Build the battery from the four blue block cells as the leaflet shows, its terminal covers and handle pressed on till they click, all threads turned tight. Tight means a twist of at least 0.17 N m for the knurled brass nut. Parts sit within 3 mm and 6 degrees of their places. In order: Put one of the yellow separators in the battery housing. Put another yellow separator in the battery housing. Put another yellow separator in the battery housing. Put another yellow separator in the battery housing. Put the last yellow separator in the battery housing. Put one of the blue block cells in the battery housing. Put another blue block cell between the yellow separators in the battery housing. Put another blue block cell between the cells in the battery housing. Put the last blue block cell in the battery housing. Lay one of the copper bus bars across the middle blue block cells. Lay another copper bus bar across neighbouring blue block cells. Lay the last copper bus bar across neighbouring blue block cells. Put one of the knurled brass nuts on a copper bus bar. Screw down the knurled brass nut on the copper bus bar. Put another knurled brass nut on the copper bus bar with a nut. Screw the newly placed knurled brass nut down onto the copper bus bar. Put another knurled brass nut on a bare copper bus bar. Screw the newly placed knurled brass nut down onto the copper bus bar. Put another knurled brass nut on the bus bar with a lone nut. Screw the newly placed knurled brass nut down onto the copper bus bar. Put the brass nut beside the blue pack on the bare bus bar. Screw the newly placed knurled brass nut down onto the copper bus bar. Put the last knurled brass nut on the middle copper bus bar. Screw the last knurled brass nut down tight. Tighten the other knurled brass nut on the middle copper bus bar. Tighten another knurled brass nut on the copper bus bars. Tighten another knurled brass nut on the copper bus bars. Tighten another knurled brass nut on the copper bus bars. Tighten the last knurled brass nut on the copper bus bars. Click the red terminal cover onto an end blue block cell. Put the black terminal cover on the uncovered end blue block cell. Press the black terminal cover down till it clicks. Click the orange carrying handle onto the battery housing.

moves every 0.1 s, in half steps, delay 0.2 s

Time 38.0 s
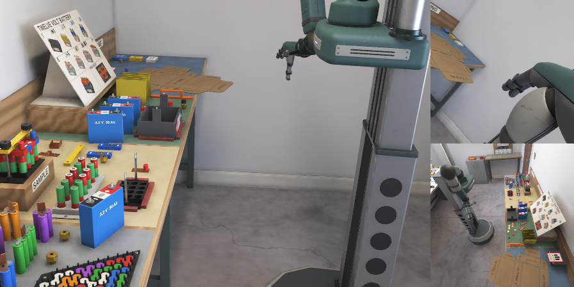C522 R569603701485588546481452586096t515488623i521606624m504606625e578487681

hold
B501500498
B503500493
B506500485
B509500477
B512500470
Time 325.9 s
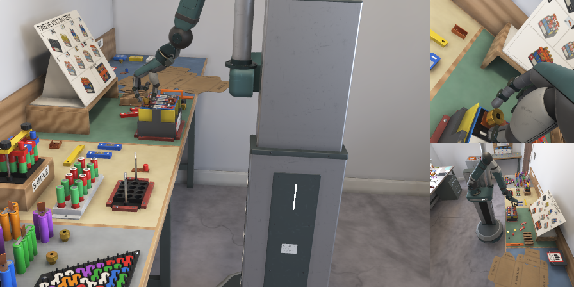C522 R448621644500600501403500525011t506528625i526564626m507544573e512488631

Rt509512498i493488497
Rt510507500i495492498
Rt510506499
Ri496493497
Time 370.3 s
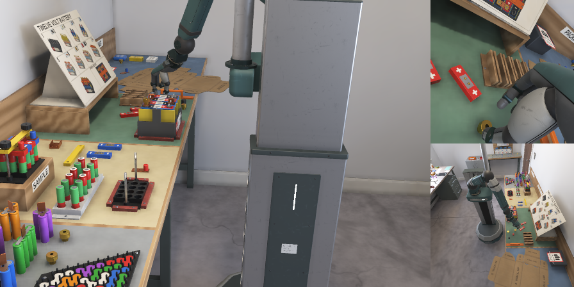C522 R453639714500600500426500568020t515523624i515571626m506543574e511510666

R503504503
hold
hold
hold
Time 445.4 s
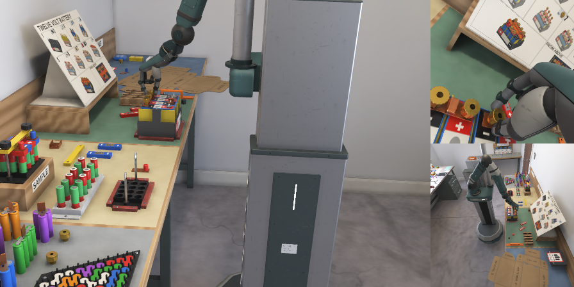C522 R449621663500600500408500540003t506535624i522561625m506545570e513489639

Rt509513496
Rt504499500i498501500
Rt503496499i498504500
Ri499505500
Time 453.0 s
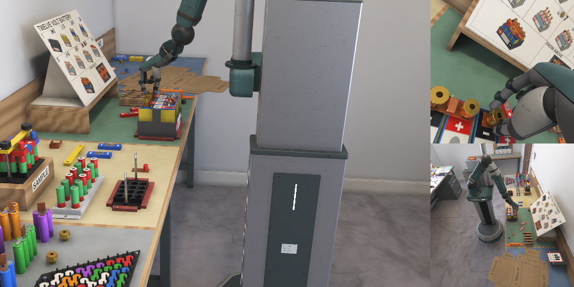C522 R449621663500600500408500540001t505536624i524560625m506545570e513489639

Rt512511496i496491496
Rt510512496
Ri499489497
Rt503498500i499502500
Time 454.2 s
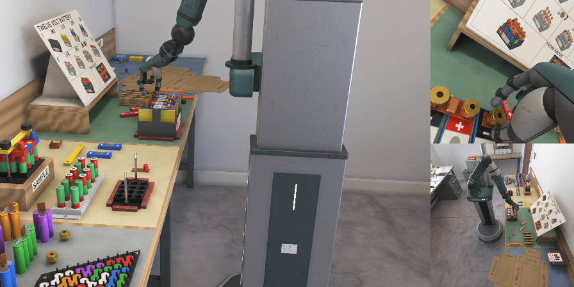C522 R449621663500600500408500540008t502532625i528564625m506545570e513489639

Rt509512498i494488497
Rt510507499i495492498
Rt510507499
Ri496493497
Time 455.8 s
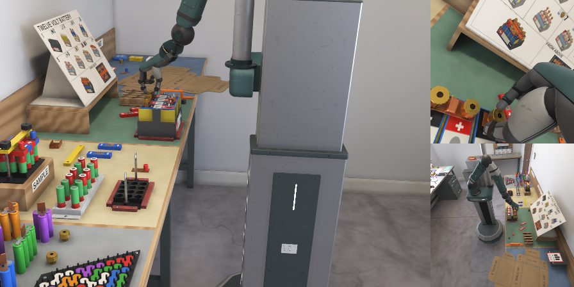C522 R449621663500600500408500540011t516530624i515567625m506545570e513489639

Rt487507500i511493500
Rt495508499i505492499
Rt504510499i498491498
Rt509512498i494489497
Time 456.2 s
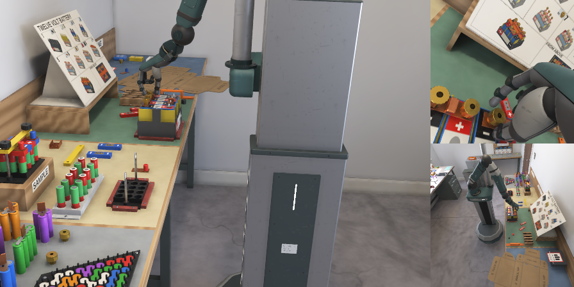C522 R449621663500600500408500540005t500533625i529563625m506545570e513489639

Rt511508499i495492498
Ri496493498
Rt510507499
Rt510508498i495493497
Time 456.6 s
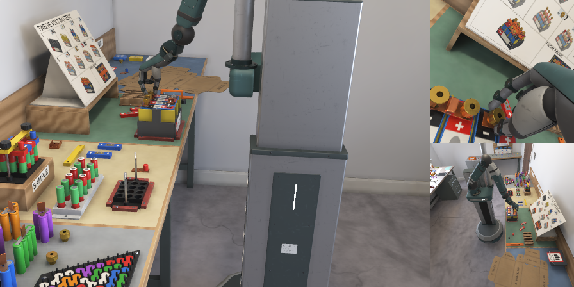C522 R449621663500600500409500540000t504537624i526559625m506545570e513489639

Rt511508497
Rt512509497i494492497
Rt512510496i495491496
Rt511511496i495491496
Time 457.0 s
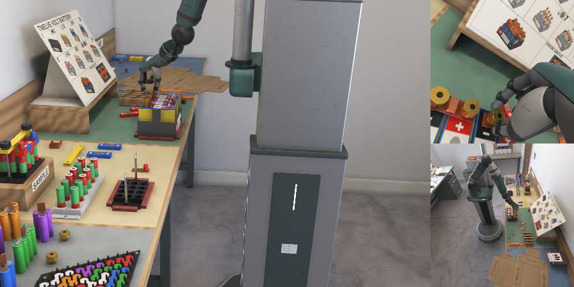C522 R449621663500600500408500540003t506535624i522561625m506545570e513489639

Rt510513496
Rt504500500i498501500
Rt503498500i500503500
Rt502496500i500504500
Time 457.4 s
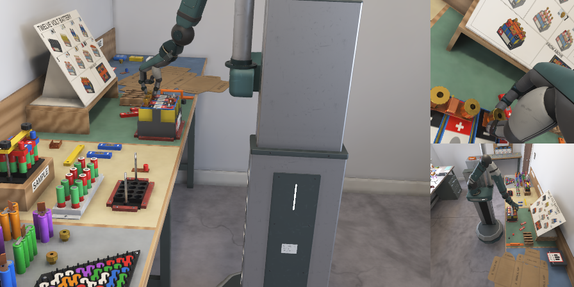C522 R449621663500600500408500540007t514533624i515564625m506545570e513489639

Rt499497500i501503500
Rt492499500i506501500
Rt486503500i511497500
Rt486506500i513494500
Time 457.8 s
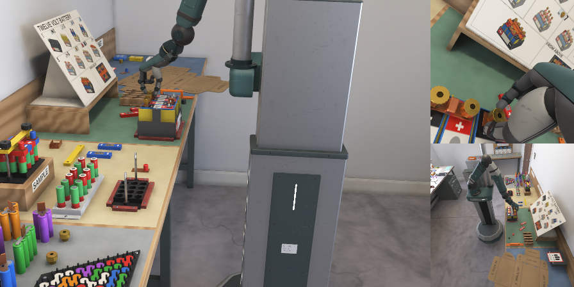C522 R449621663500600500408500540012t515529624i516568625m506545570e513489639

Rt492507499i508493499
Rt501509499i501492499
Rt507511499i495489498
Rt509512498i494489497
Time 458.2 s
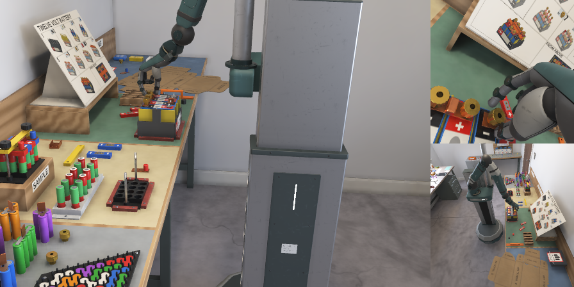C522 R449621663500600500408500540003t501535624i529561625m506545570e513489639

Rt510507499i496493498
Ri496493497
Rt510507498i495493497
Rt511508498i495493497
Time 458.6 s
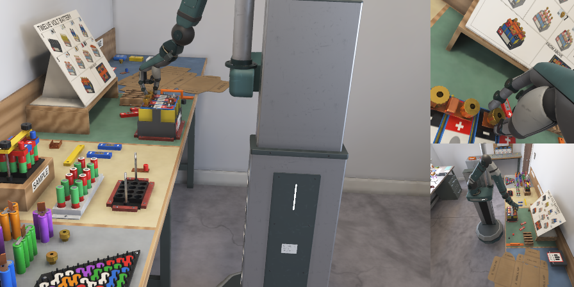C522 R449621663500600500409500540000t504537624i526558625m506545570e513489639

Rt512509497i495493496
Ri495492496
Rt511511496i495491496
Rt511512496i497490497
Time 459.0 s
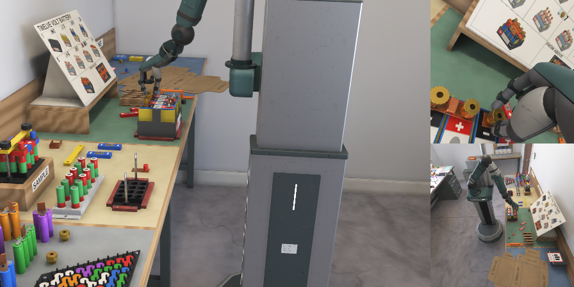C522 R449621663500600500408500540004t507534624i521562625m506545570e513489639

hold
Rt504499499i499502500
Rt502496500i499504500
Rt500496500i499504500
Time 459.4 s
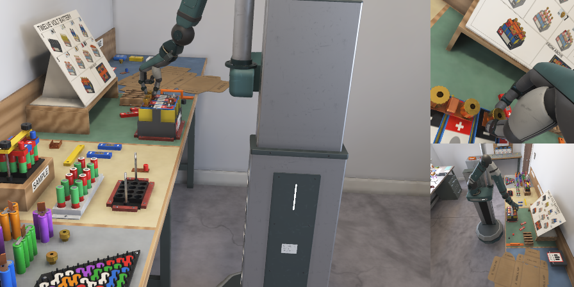C522 R449621663500600500408500540006t515533624i516564625m506545570e513489639

Rt495497500i504502500
Rt489501500i510499500
Rt486505500i513495500
Rt489508500i510493500
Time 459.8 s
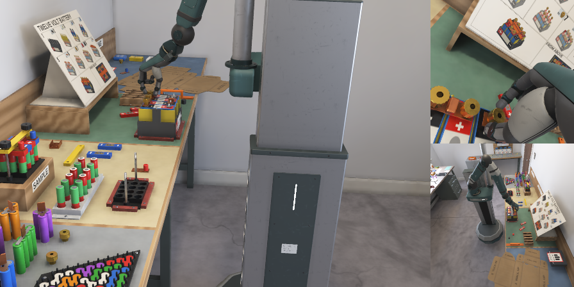C522 R449621663500600500408500540012t513529624i518568625m506545570e513489639

Rt496508499i503492499
Rt505510499i497490498
Rt509511499i494489497
Rt510508500i495492498
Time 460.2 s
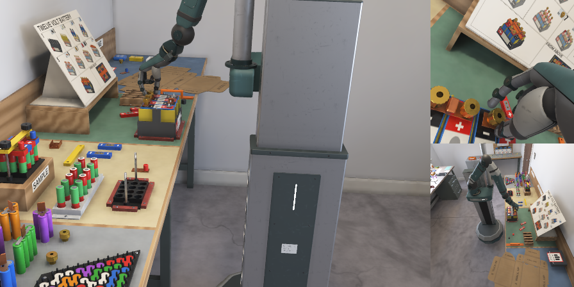C522 R449621663500600500408500540000t501537624i529559625m506545570e513489639

Rt510507499i496493498
Ri496493497
Rt510508498i495493497
Rt511508497i494493496
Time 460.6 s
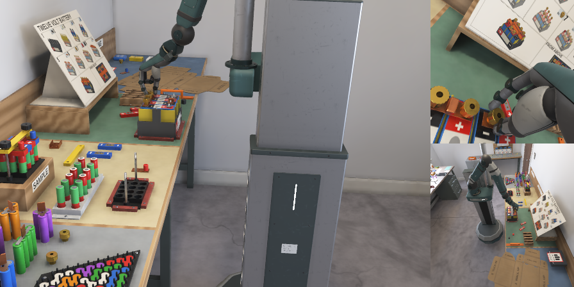C522 R449621663500600500408500540000t504537625i526559625m506545570e513489639

Rt512509496i495492496
Rt512510496i495491496
Rt511512496
Ri498489497
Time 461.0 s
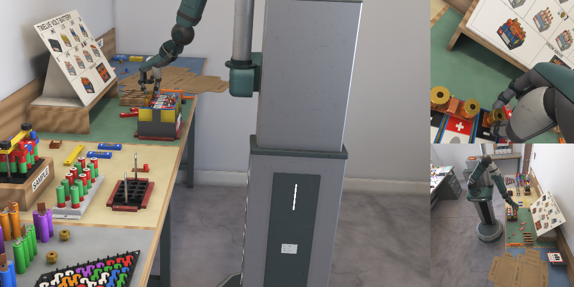C522 R449621663500600500408500540005t509533624i520562625m506545570e513489639

Rt504500499i499501500
Rt502497500i499504500
Rt501496500i499504500
Rt498497500i502503500
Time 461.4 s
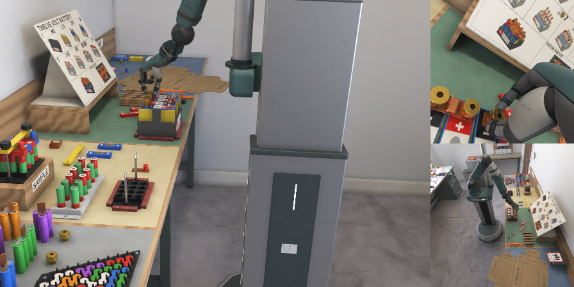C522 R449621663500600500408500540008t515532624i515565625m506545570e513489639

Rt491499500i507500500
Rt486504500i512496500
Rt486507500i512494500
Rt494508499i507493499
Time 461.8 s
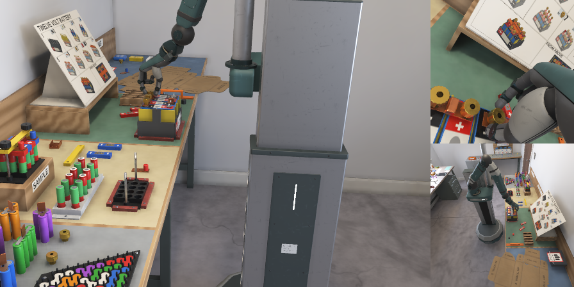C522 R449621663500600500408500540012t513529624i518568625m506545570e513489639

Rt502510499i499491498
Rt509511498i495489497
Rt509511498i494489497
Rt510507499i496493498
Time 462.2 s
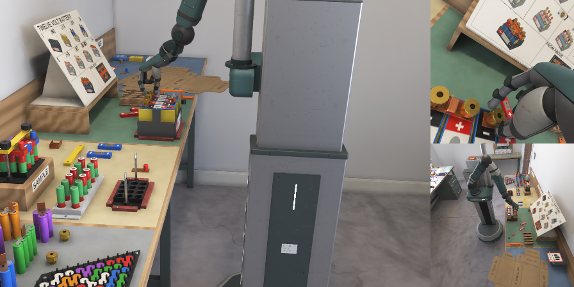C522 R449621663500600500408500540000t501537624i529559624m506545570e513489639

Rt510507499i496493498
Rt511507498i496493497
Rt511508498i495493497
Rt512509497i495492496
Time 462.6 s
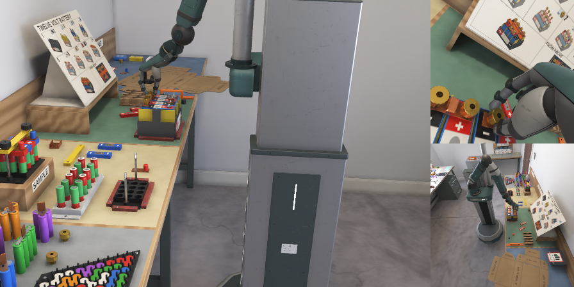C522 R449621663500600500409500540000t504537624i525559625m506545570e513489639

Rt512510497i495492497
Rt511511496i495491496
Rt510512496i497490497
hold
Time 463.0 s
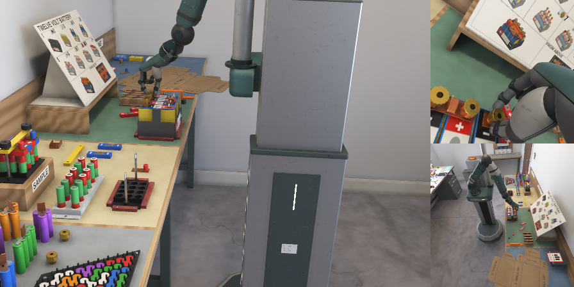C522 R449621663500600500408500540005t510533624i519562625m506545570e513489639

Rt504498500i499502500
Rt503495500i499505500
Rt500496500
Rt494498500i505502500
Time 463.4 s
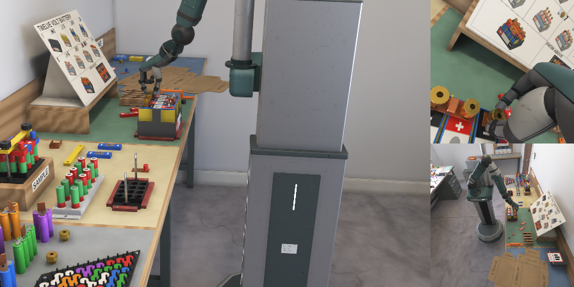C522 R449621663500600500408500540007t515532624i516564625m506545570e513489639

Rt488502500i511498500
Rt485506500i513494500
Rt490508499i509493499
Rt498509499i502492499
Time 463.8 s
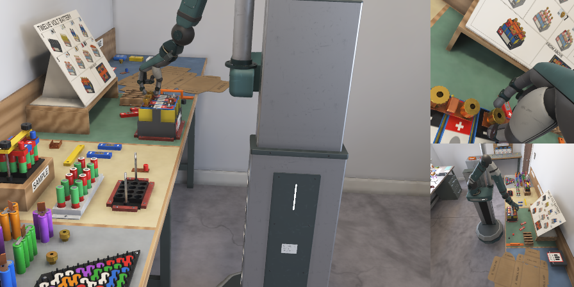C522 R449621663500600500408500540011t507530625i523567625m506545570e513489639

Rt506511499i496490498
Rt509511499i494488497
Rt510507499i495493498
Rt510507499
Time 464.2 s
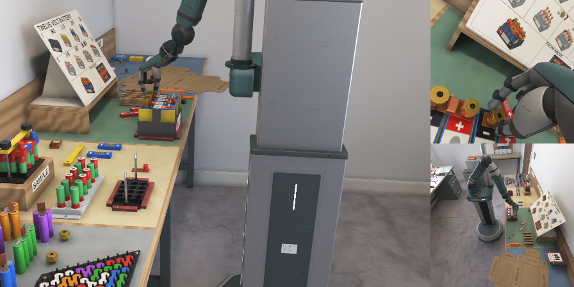C522 R449621663500600500408500540000t502538624i527558624m506545570e513489639

Ri496493497
Rt511508498i496493497
Rt512508497i495493497
Rt512509496i494492496
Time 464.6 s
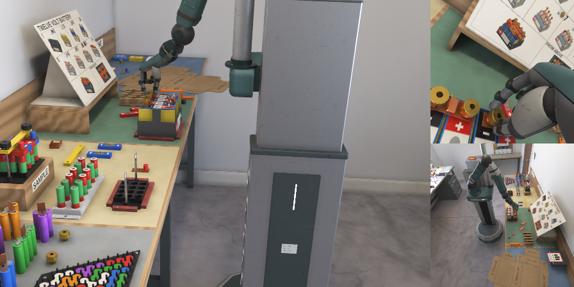C522 R449621663500600500408500540001t504536625i525559625m506545570e513489639

Rt512510496i495491496
Rt511512496i497490496
Ri499489497
Rt503499500i498501500
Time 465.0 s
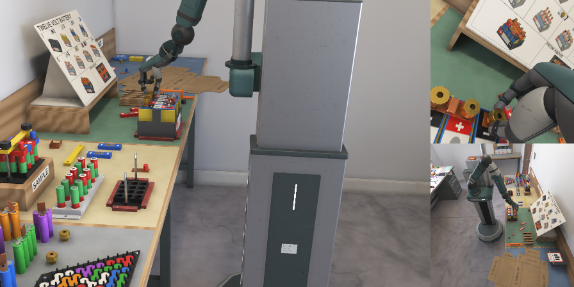C522 R449621663500600500408500540006t512533624i517563625m506545570e513489639

Rt502496500i498504500
Rt501496500i499504500
Rt497497500i503503500
Rt490501500i509500500
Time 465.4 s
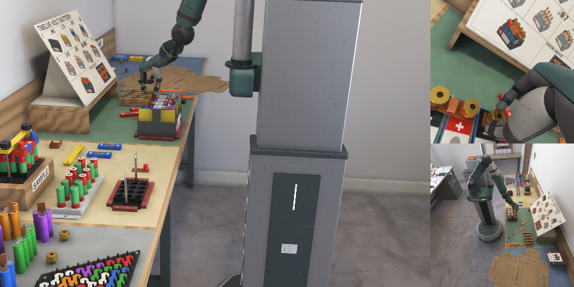C522 R449621663500600500408500540010t516530624i515566625m506545570e513489639

Rt486505500i513496500
Rt487507500i511493500
Rt495508499i505492499
Rt504510499i498490498
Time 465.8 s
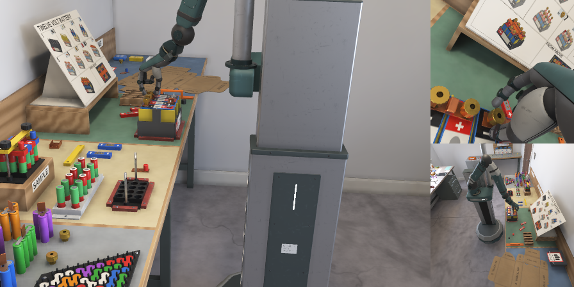C522 R449621663500600500408500540009t504531625i526565625m506545570e513489639

Rt509512498i494489497
Rt511508499
Ri496493498
Ri496493497
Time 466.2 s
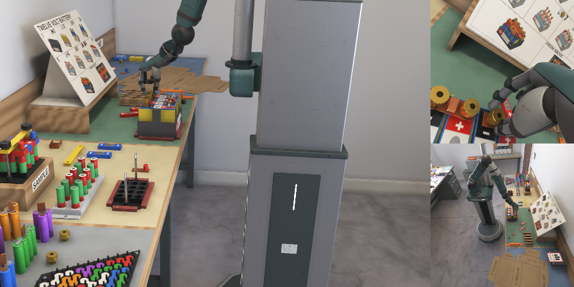C522 R449621663500600500409500540000t503538624i527558625m506545570e513489639

Rt510508498i495493497
Rt511508497i495493496
Rt512509497i495492497
Rt512510496i495491496
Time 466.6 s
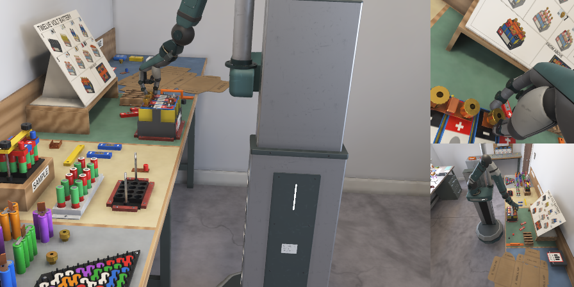C522 R449621663500600500408500540002t505536624i523560625m506545570e513489639

Rt511511496i496490497
Rt510512496
Rt505512496i500489497
Rt503507498i500494498
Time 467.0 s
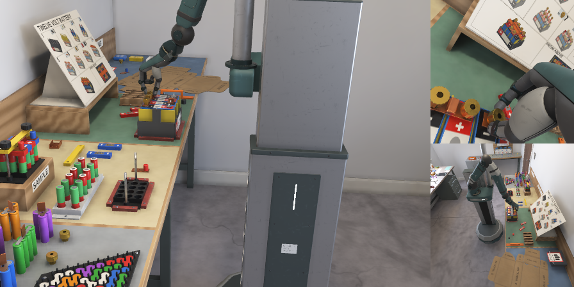C522 R449621663500600500408500540006t513533624i517563625m506545570e513489639

Rt502499499i499502499
Rt502496500i499505500
hold
Rt500497500
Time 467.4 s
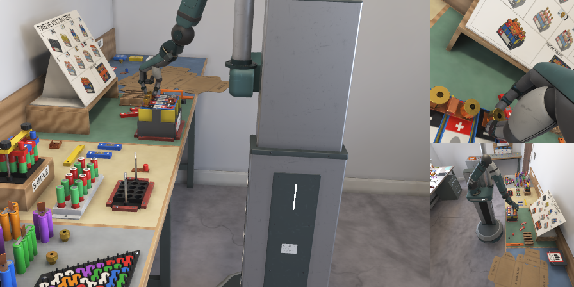C522 R449621663500600500408500540008t515531624i515565625m506545570e513489639

hold
Rt499499500
Rt500500501
Rt500499500i500499500m500500502
Rt500499500
Rt499502500m500499504
Rt500504500i500496500
Rt500504500
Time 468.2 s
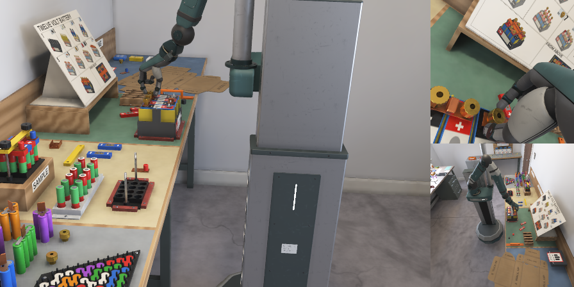C522 R449621663500600500408500540014t515528624i515568625m506545571e513489639

Rt500504500i500496500
Rt500504500i500495500
Rt500500499i500499500
Rt500504499i501495499m500500499
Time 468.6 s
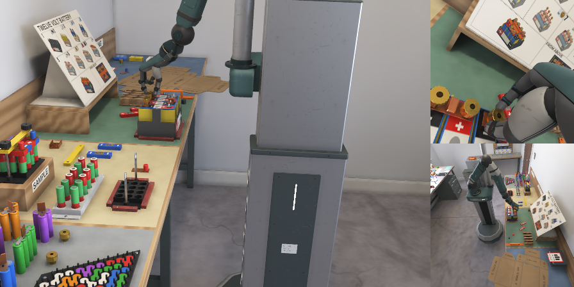C522 R449621663500600500408500540007t515532625i515565626m506544574e513489639

Rt500508497i501492497m500500497
Rt501510497i502490497
Rm500500497
Rm500500497
Ri501490497m500500497
Rm500500497
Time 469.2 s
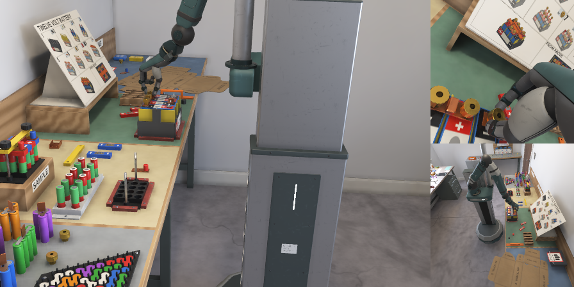C522 R449621664500600500409500540006t516533624i516564625m506544571e513489639

hold
Rm500500497
hold
Rm500500497
hold
Rm500501498
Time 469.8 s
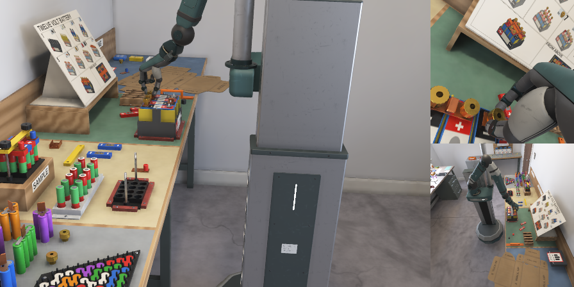C522 R449621663500600500409500540006t516533624i515563625m507544566e513489639

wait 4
Ri501492498m500500501
Rt500498500i500502500m500500502
Rt500495500i501505500m500500503
Rt495496500i504504500
Rt490500500i509500500m500500502
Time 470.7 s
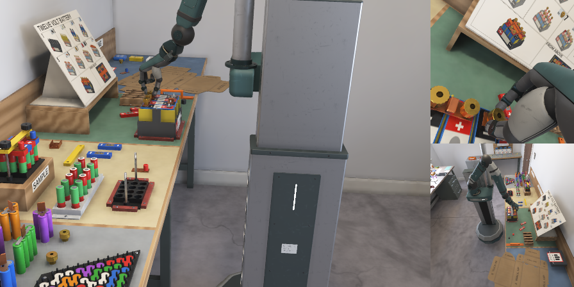C522 R449621663500600500408500540009t515531624i515565625m507545565e513489639

Rt487505500i512495500m500500502
Rt489506500i511494500
Rt496508499i504493499m500500502
Rt504510499i497490498
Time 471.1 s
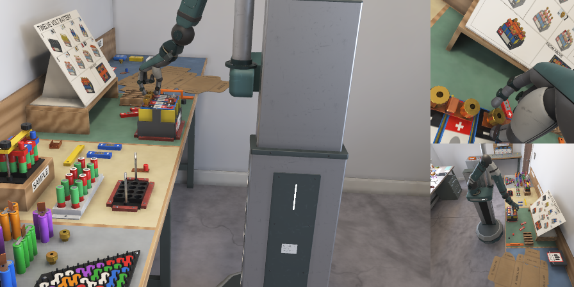C522 R449621663500600500408500540008t504531624i527565625m507545568e513489639

Rt509512498i494488497
Rt510508499i495492498
Rt510507499m500500501
Ri496493497
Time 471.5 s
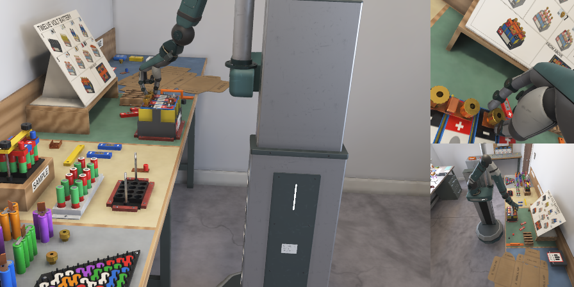C522 R449621663500600500409500540000t503538624i527558625m507545569e513489639

Rt510508498i495493497
Rt511508497
Rt512509497i495492497
Rt512510496i495491496
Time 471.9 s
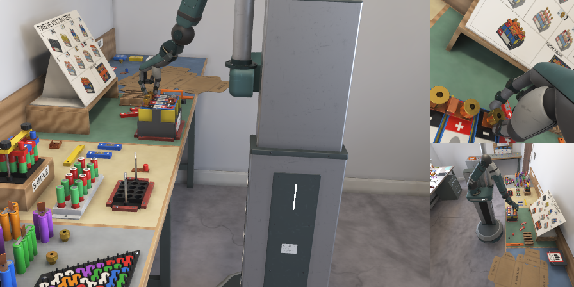C522 R449621663500600500408500540002t505536624i523560625m507545570e513489639

Rt511511496i495490496
Rt510512496
Rt505500500i498501500
Rt503497500i499503500
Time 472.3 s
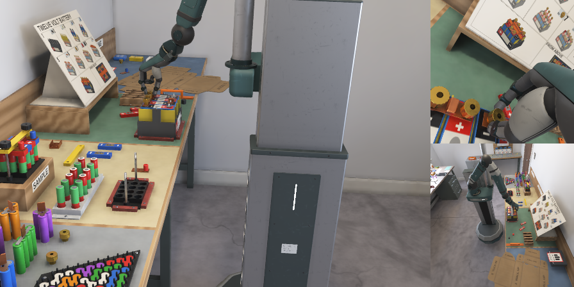C522 R449621663500600500408500540006t513533624i516563625m507545570e513489639

Rt502496500i500505500
Rt498497500i502503500
Rt492499500i507501500
Rt487503500i512497500
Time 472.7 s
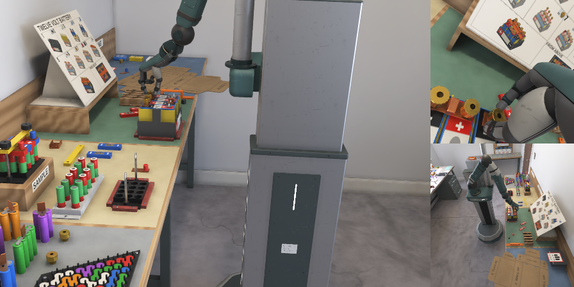C522 R449621663500600500408500540011t517529624i515567625m507545570e513489639

Rt486506500i512494500
Rt492507500i507493500
Rt501509499i500491499
Rt507512498i495489497
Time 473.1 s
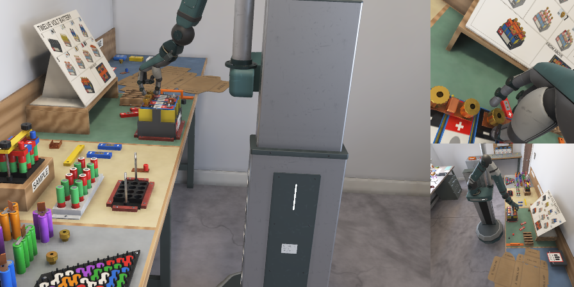C522 R449621663500600500408500540007t502532624i528564625m507545570e513489639

Rt509512498i494489497
Rt510507499i496493498
Ri496493497
Rt510508498i495493497
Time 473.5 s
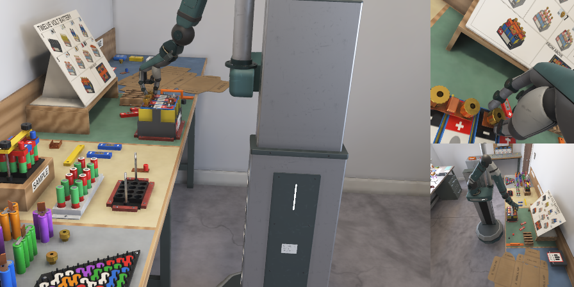C522 R449621663500600500409500540000t504537624i526558625m507545570e513489639

Rt511508497
Rt511509497i495492497
Rt512510496i495491496
Rt511511496i495490496
